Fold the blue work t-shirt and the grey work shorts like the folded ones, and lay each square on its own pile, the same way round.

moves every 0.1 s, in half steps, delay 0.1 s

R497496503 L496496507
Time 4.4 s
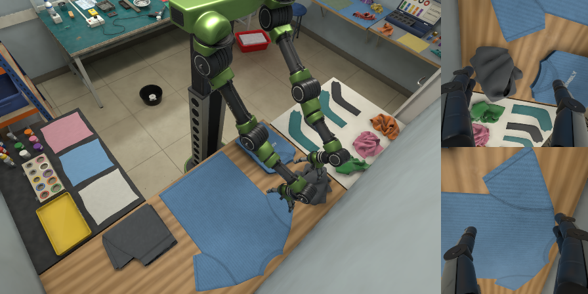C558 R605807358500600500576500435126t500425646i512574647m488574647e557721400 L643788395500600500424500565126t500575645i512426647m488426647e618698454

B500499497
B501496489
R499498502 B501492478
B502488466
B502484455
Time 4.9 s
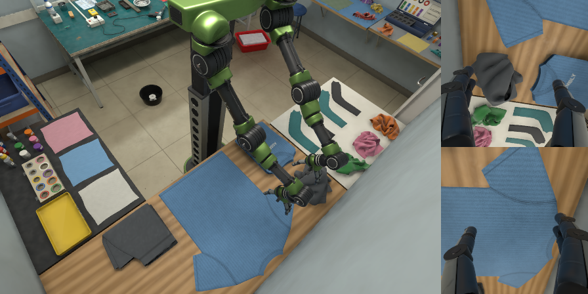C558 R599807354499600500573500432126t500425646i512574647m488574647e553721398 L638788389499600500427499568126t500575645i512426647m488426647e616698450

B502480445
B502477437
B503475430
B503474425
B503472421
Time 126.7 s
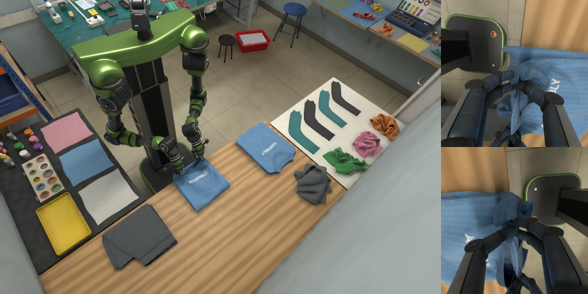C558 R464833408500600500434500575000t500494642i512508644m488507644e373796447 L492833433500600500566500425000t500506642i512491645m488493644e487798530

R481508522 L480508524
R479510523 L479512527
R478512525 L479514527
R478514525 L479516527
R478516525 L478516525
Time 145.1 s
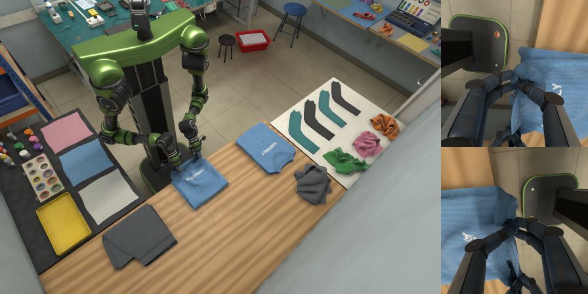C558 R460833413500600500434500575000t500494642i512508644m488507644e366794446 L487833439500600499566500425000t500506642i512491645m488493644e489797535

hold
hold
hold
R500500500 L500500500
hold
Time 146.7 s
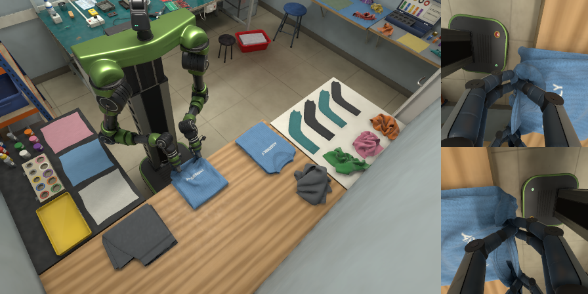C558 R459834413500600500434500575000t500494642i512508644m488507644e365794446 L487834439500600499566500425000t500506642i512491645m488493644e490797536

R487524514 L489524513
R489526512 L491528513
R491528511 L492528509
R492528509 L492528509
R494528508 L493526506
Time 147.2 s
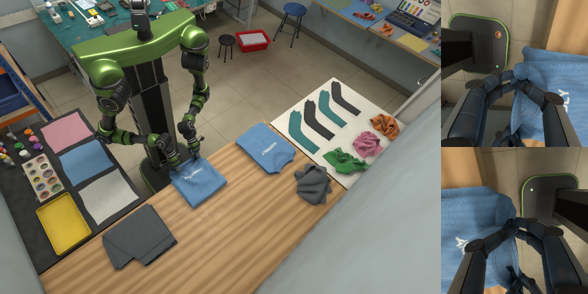C558 R457839416500600500434500575000t500494642i512508644m488507644e361792445 L485839442500600499566500425000t500506642i512491645m488493644e492796538

R495522505 L495522505
R497516505 L499516502
hold
hold
R500500500
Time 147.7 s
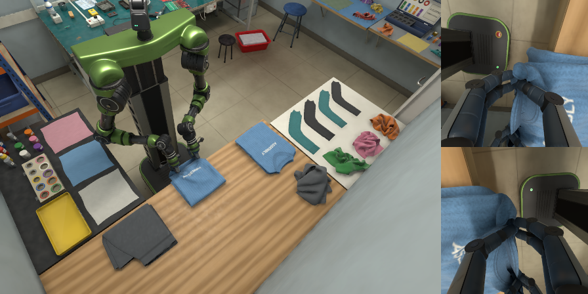C558 R456844417500600500434500575000t500494642i512508644m488507644e360792444 L484844443500600500566500425000t500506642i512491645m488493644e492795540

L498500501
hold
hold
hold
hold
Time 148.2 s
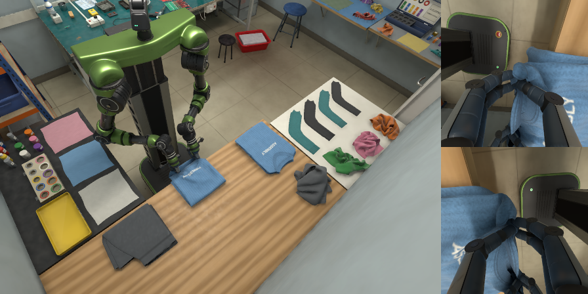C558 R456844417500600500434500575000t500494642i512508644m488507644e360792444 L484844443500600499567500425000t500506642i512491645m488493644e493795539

hold
R497500503t500513493i500488495m500489495 L499500502t500486493i500514494m500510495
R495500505t500512495i500490496m500490496 L497500505t500489494i500512495m500508496
R493500506t500507497i500493497m500494498 L494500508t500493497i500508497m500505498
R493500506t500496501i500502500m500503500 L494498508t500503501i500499500m500497501
R493500506t500489503i500508501m500509502 L494498508t500511503i500493501m500491502
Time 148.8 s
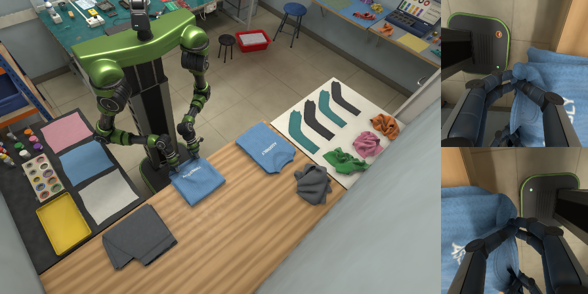C558 R456844418500600500434501575000t500494642i512508645m488508645e359791444 L484844443500600499567500425000t500506642i512491645m488493644e493795540

R494500508t500489503i500508501m500509502 L494500508t500511503i500492501m500491502
R492500509t500488503i500510502m500510502 L494502508t500513502i500490501m500489501
R492502509t500494501i500506501m500506501 L492502509t500506501i500495501m500494501
R491502511t500494500i500506500m500506500 L490502509t500506500i500494500m500493500
R491502511 L491502511t500504500i500495500
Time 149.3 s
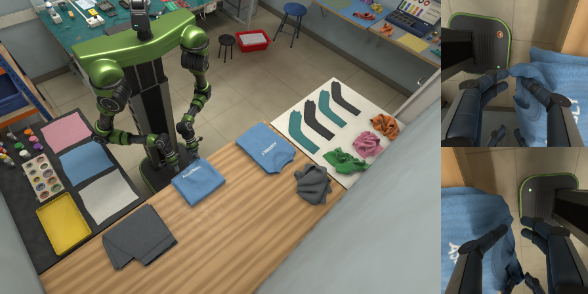C558 R454844419500600500434500575022t500480646i512519647m488519647e357790443 L482844445500600499567500425021t500520645i512481647m488481646e494795541

R491500511t500495500i500505500m500505500 L489502512t500505500i500494500m500494500
R489500512m500504500 L489500513t500504500
R487498514t500495500i500505500m500505500 L487498514t500505500i500495500m500495500
R485496515i500504500m500504500 L487496514t500504500i500496500
R488492516t500495500i500505500m500505500 L485492515t500505500i500495500m500495500
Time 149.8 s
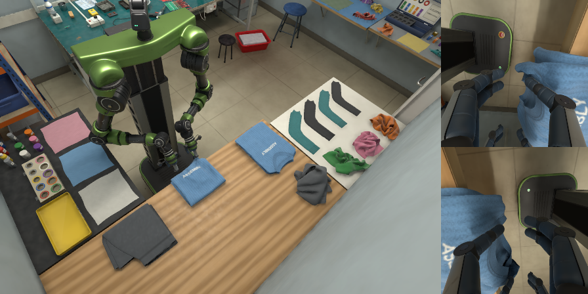C558 R452844422500600500434501575035t500473645i512525646m488525647e354789441 L480844447500600500566500425035t500527645i512474647m488474646e497794542

R488490516i500504500m500504500 L485490515i500496500
R488488516t500495500i500505500m500505500 L487488514t500504500i500495500m500495500
R487488514 L489488513t500503500
R489488512 L491488513
R492490509 L492488509
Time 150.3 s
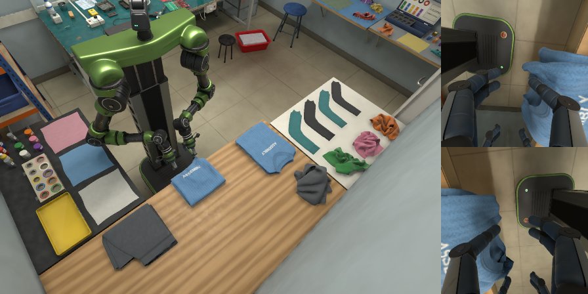C558 R450842425500600500434501575048t500467645i512532647m488532647e352788437 L477842450500600499567500425047t500533645i512468647m488468646e500793542

R495492505 L495492505
hold
hold
hold
hold
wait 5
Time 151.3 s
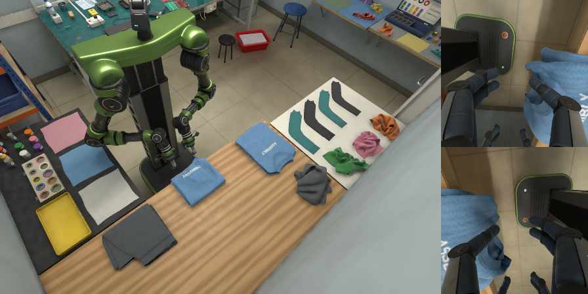C558 R449841426500600500434500575049t500466645i512533646m488533647e351787436 L476841451500600500566500425049t500534645i512467647m488467646e501793543

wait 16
B499502496
B497504489
B494508480
B491511472
B489515464
B487517456
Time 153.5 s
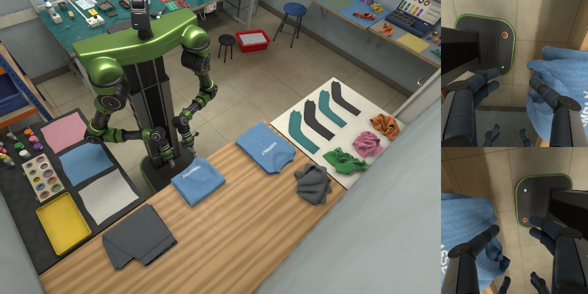C558 R446841428500600500438500578049t500466645i512533646m488533647e349787444 L475841452500600500563500422049t500534645i512467647m488467646e504793542

B485520449
B483523442
B482526436
R501500502 B480528431
L501500502 B479530426
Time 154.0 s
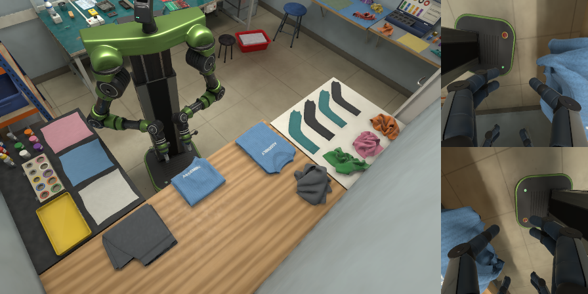C558 R438841439500600500453500589049t500466645i512533646m488533647e346787472 L471841457500600500547500412049t500534645i512467647m488467646e517793540

B478532421
B477534418
B476535416
B476535414
B476536412
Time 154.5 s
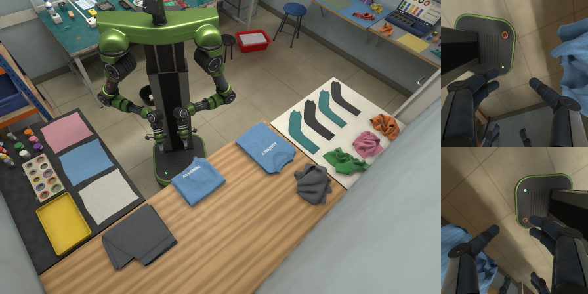C558 R431841458500600500480500598049t500466645i512533646m488533647e351787516 L468841466500600500520500402049t500534645i512467647m488467646e535793532

B476536412
B476536413
B477534415
B477534417
B478532420
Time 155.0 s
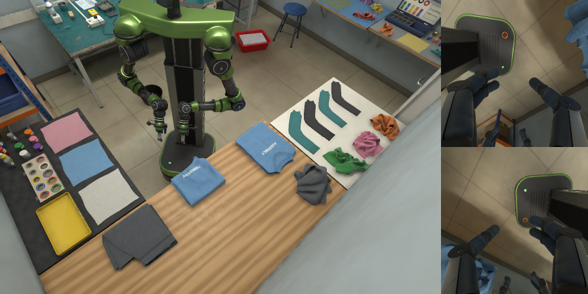C558 R429841480500600499512501599049t500466645i512533646m488533647e372787559 L467841476500600500489500401049t500534645i512467647m488467646e551793518

B478531424
B480529429
B481527435
B483524440
B484521447
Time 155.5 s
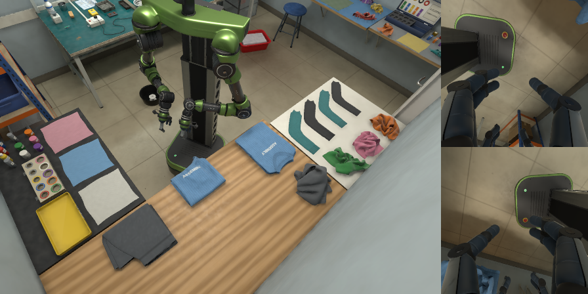C558 R433841498500600499537501593049t500466645i512533646m488533647e399787590 L469841485500600500463500407049t500534645i512467647m488467646e561793503

B487518454
B489515461
B491512469
B493509477
B496506486
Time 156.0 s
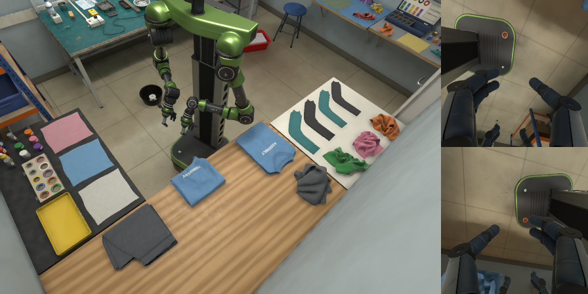C558 R438841508500600500552501586049t500466645i512533646m488533647e418787605 L471841489499600500448500414049t500534645i512467647m488467646e565793493

hold
hold
hold
hold
hold
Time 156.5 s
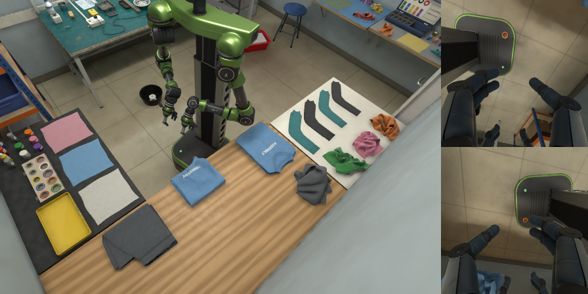C558 R439841509500600500554500584049t500466645i512533646m488533647e422787606 L471841490500600500446500416049t500534645i512467647m488467646e565793491

hold
hold
R502502499500502500500 L499500498500498500500
R501504498498504499500 L499502496499496502500
R501506498495506497500 L496502493499492504500
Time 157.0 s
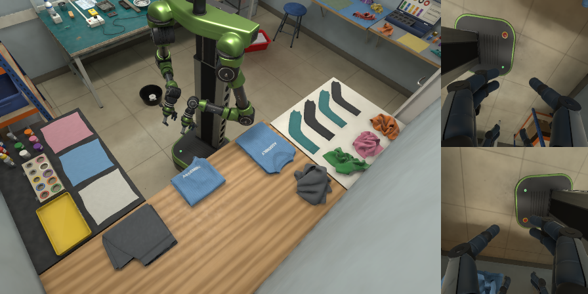C558 R439841509500600500554500584049t500466645i512533646m488533647e422787606 L471841490500600500447500415049t500534645i512467647m488467646e565793491

R503508497495508495500 L497502490499490504500
R505510496495510495500 L495502489498486507500
R505512495492512494500 L494504487498484507500
R504514493490512495500i500501500m500501500 L493504483496482509500t500501500
R505516490490514493500 L492504479496478509500
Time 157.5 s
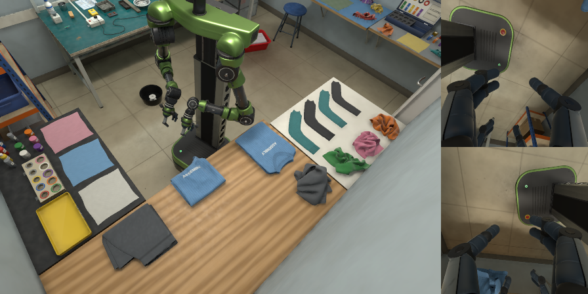C558 R440843508503600496559502581049t500466645i512533646m488533647e421787607 L470841488496600499454497411049t500534645i512467647m488467646e565793491

R507516490487516491500 L491504477495476512500
R507518490486518487500 L488504474496472514500
R507520490484520488500t500499500 L488506472496472516500
R509520487484520486500 L487504468495470518500
R511520487482520487500 L489504468495470518500
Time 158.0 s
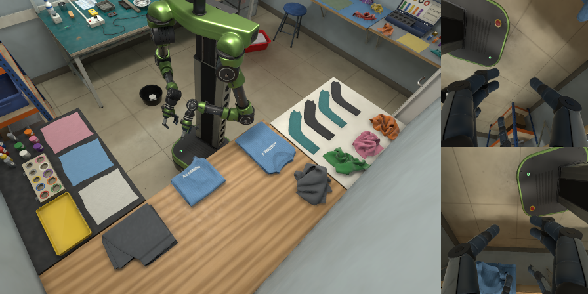C558 R441846506508599485569505572050t500466645i512533646m488533647e420786608 L467842483488599495471491405050t500534645i512467647m488467646e565793493

R509518487481520485500 L488502466493468521500
R509518489483520484500 L489504468493468521500i500499500m500499500
R509518489483518484500 L487502468493470521500
R511518488483518484500 L487502468493470521500
R511518488483518484500 L487500468496470522500
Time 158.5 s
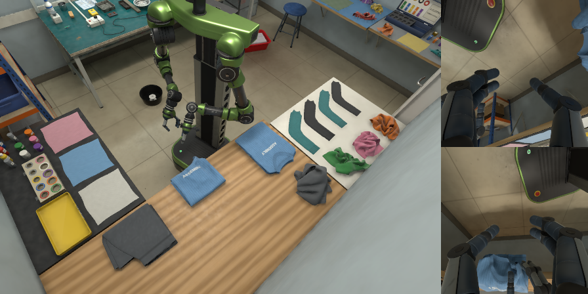C558 R443850503516594471579505561051t500465645i512533646m488533647e418785609 L464843475475596487495485401050t500534645i512467647m488467646e565793494

R512516490485516484500t500499500i500501500m500501500 L487500468496470524500t500501500
R512514490485516484500 L487498468496472524500
R514512490485514484500 L485498471496472524500
R514512490485514484500 L486498473496472524500
R514512492484514482500i500501500 L486498473497472526500i500499500m500499500
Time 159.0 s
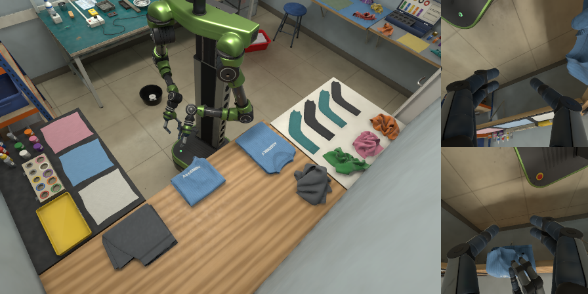C558 R446854500522588458586502550052t500465645i512534646m488534647e416784609 L461843468463590478519484403051t500535645i512466647m488466646e564794496

R514512492486514481500 L486498473497474526500
R515512494486514481500 L487498475499474525500
R514510492487512483500 L485498477499474527500
R515510494489512482500 L485498477502472529500
R515510494489510482500 L485498477502472529500
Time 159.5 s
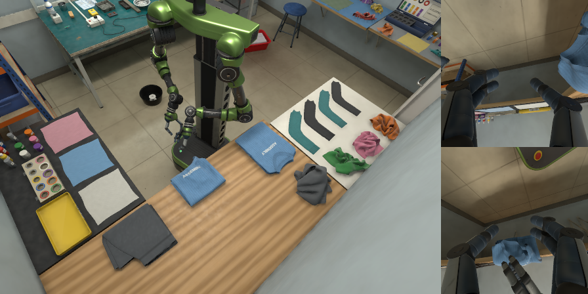C558 R449856498529579446591495541052t500465645i512535646m488534647e413783609 L457842463452582468541489410052t500535645i512466647m488466646e563794497

R517510493488510480500t500499500m500501500 L486498479502472529500t500501500i500499500
R517510493489510482500 L484498482504472528500
R517508493491510482500 L484498482504472530500
R517508493491510482500 L484498482504472530500
R516506491491510482500i500501500m500501500 L484498482505472532500m500499500
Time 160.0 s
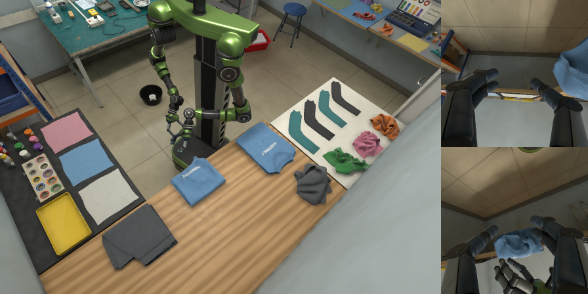C558 R452858496534570437593486535053t500464645i512535646m488535647e410784607 L454842458444572459560502420053t500536645i512465647m488466646e560795498

R518508491489510482500 L485498484505472532500
R518506491491510482500 L485500484507472531500
R516506491491508482500 L487498483507472531500
R516504491491508482500t500499500 L486498481507472533500t500501500i500499500
R516506491491508484500 L487498483507470533500
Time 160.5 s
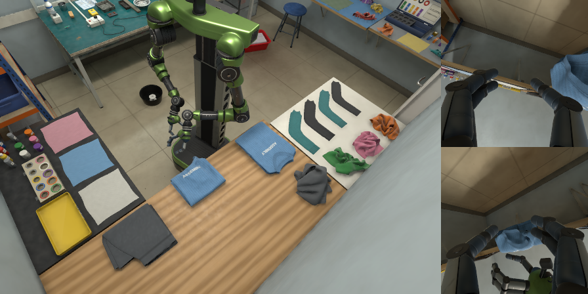C558 R456859494538560430592476530054t500464645i512535646m488535647e408785603 L450841454438560449573521435053t500536645i512465647m488465646e557796499

R516506491491508484500 L487498483505470534500
R516504489491508484500 L489498482505470534500
R516504489491508482500i500501500m500501500 L489498482505470534500m500499500
R516502489489508484500 L489498482507468533500
R516502489489508484500 L491496482505468532500
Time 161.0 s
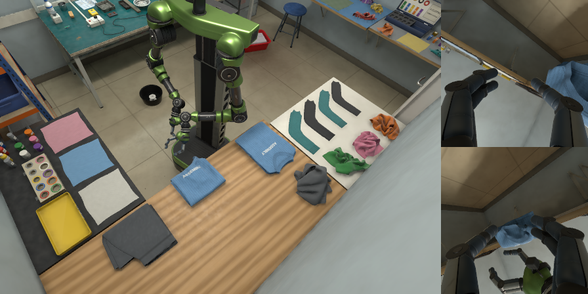C558 R459860492541550424590466526055t500463645i512535646m488535647e407786600 L447841450437547438577543453054t500537645i512464647m488465646e554797499

R516502489489506484500 L491498482505468532500
R515502487489506484500 L491496482504468534500t500501500i500499500
R515500487489506484500 L493498481504468534500
R515498487489506484500 L493496481504468534500
R515498487489506484500 L493496481504468534500
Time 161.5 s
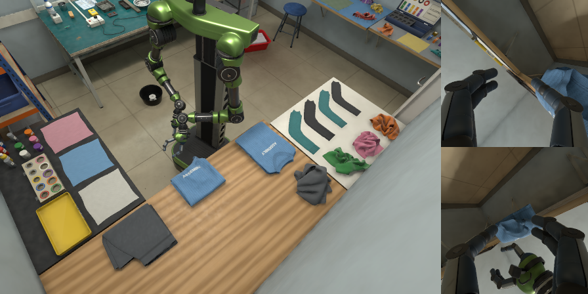C558 R462860489542539418587458525056t500463645i512536646m488536647e406788596 L445840446444534425573563474055t500537645i512464647m488464646e549799499

R515498487489506484500t500499500i500501500m500501500 L493494481502468535500m500499500
R515498485489504482500 L493494481500468535500
R515498485489504482500 L495494483499466534500
R515498487489504484500 L496496485497466534500
R515496487489504484500 L496494485497468534500
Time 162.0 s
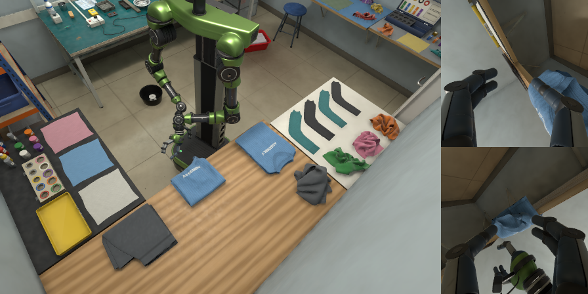C558 R465860486543526413582449525057t500462645i512536646m488536647e407790592 L443839441456522413559580491056t500537645i512464647m488464646e543800498

R515496487487502485500 L496494485497470534500
R515494487487502485500t500499500 L494494487497470534500t500501500i500499500
R515494487489502484500 L495494489495470535500
R515494487489502484500 L495494489495470535500
R515494487489502484500 L495496491495470533500
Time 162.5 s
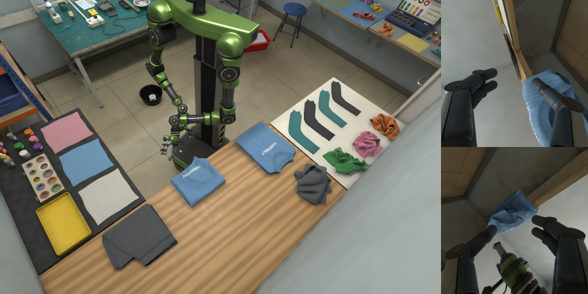C558 R468859483543514411577442528057t500462645i512536646m488536647e409792589 L442837438474511404537593501057t500538645i512463647m488464646e535801498

R516494489489500484500i500501500m500501500 L495496491494470531500m500499500
R516494489489500482500 L496498493492472531500
R515494487489500482500 L496496493492474529500
R515494487489500484500 L496498495492474529500
R516494489491500484500m500501500 L497498497493476527500t500501500i500499500
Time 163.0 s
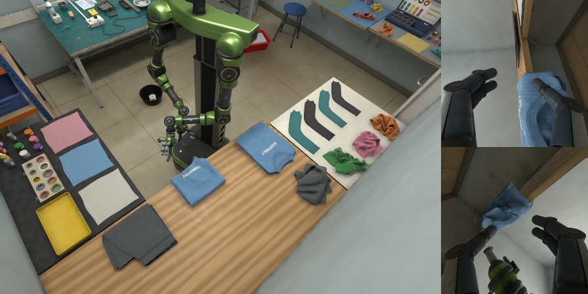C558 R471857480543501410569436533058t500462645i512537646m488537646e412794586 L442837436493503400514599502057t500538645i512463647m488463646e527801497

R516494489491500484500 L495500497493476527500
R516492489491500484500 L495500497493478525500
R516492489491500484500 L495500497492478523500
R516492489491500482500t500499500i500501500 L498500499491480519500m500499500
R516492489493500481500 L498502501490480517500
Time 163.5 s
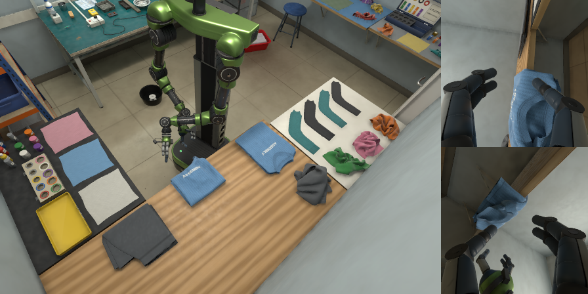C558 R474855478542489410561430537058t500462645i512537646m488538646e415795583 L441837435511498401495600497058t500539645i512463646m488463646e519801496

R516490489493498481500 L500502500490482515500
R516488489493498481500 L500502500492482515500
R514490490493500483500 L500502500493484512500
R509494495495500489500 L500500500494490508500
R506496498
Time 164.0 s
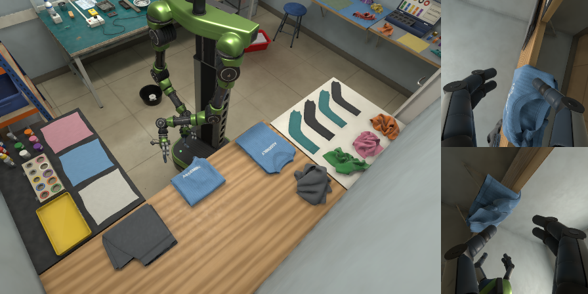C558 R477853475541478411551425542060t500461645i512538646m488538646e418797580 L441837435526493404484598489059t500539645i512462646m488462646e512800496

hold
hold
hold
R505494496498500494500m500501500 L502500499496494501500t500501500i500499500
R510490491494500487500 L502500499494490502500
R513488488493500481500 L501500498492488502500
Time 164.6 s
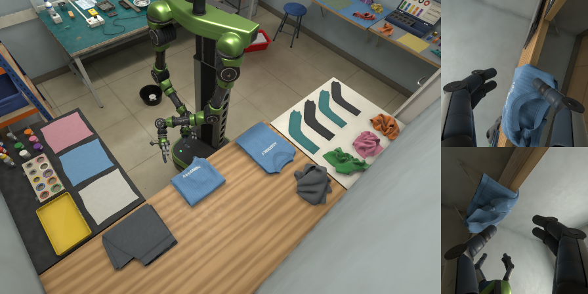C558 R478853475540476412549424543060t500461645i512538646m488538646e418797579 L441837435528492404483598487059t500539645i512462646m488462646e511799496

R514486490492500479500 L504500499492488500500
R514486490492500479500 L506500498489488499500
R514484490492500479500t500499500i500501500 L506500498489488497500i500499500m500499500
R514482490492500479500 L508500498490490495500
R514482490492500479500 L508498498492490494500
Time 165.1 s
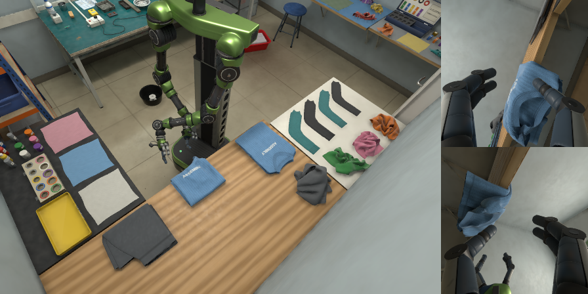C558 R480850472535465413537420548060t500461645i512538646m488538646e422798575 L441837434537485408485596478060t500540645i512462646m488462646e504798495

R514480490492500479500 L508498498491490492500
R514482492494500479500t500499500i500501500m500501500 L508496498491490490500t500501500m500499500
R512482492494500479500 L508496498490492488500
R512480492493500477500 L508494498492492486500
R512480490491500477500 L508492500492492486500
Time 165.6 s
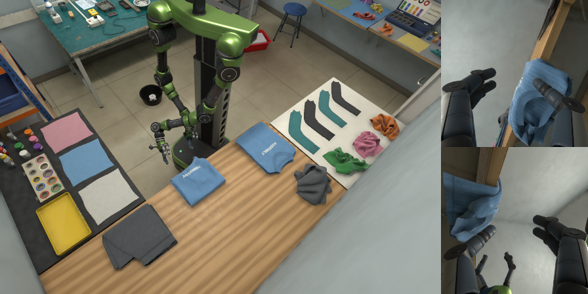C558 R482846470529455415524418552062t500460645i512539646m488539646e424799572 L443837434542476412493595471061t500540645i512461646m488461646e499796495

R512480492491500477500m500501500 L510492499491492484500i500499500
R512480492491498477500 L510492499491492484500
R513480494493498477500 L510492499491494484500
R511482495494498479500 L508492500494494485500
R511482495495498481500 L506490500494494485500
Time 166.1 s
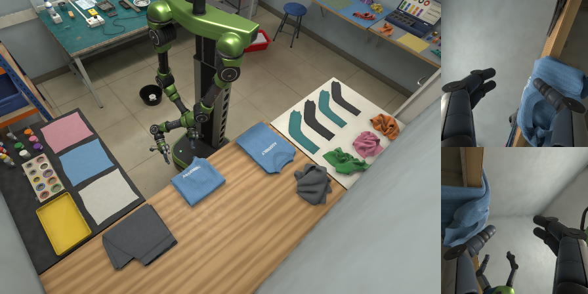C558 R484841468521446418510418557062t500460645i512539646m488539646e428800568 L445835433543466416506593465062t500540645i512461646m488461646e494794494

R511484495493498483500 L506492500494494487500
R510488497494498485500 L506492500494496487500
R508490498496500487500 L504494501495496489500
R508490498497500488500t500499500i500501500 L504494501497498490500t500501500m500499500
R506490498497500490500 L504494501498498492500
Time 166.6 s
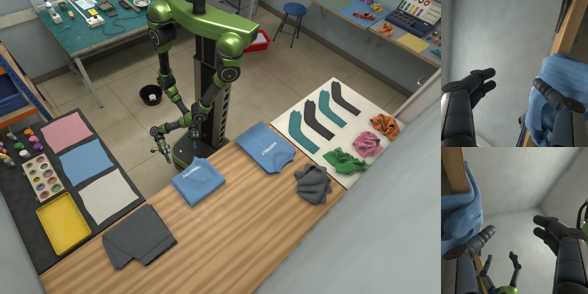C558 R486838467515440421499420560062t500460645i512539646m488539646e430800566 L446833433542458420516591461062t500540645i512461646m488461646e491793493

L504496501498498494500
R504496501499498496500
L502498499498498499500
L502498501
hold
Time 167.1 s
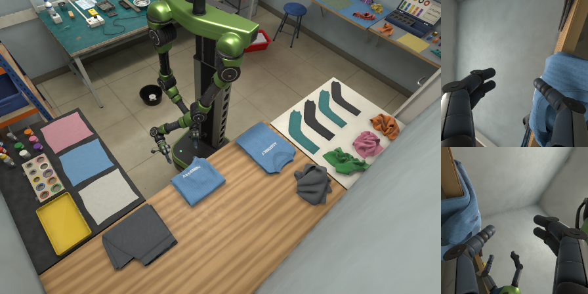C558 R487837467512439422494421561063t500459645i512540646m488539646e431801565 L446833433541455421521589460063t500541645i512461646m488461646e489793493

L501498502500500500500
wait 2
R500502500 L502502499
R500510500e502512499 L502510499e502512499
R502524499e502526499 L502522501e502526499
R502538501e502542499 L501538502e502542499
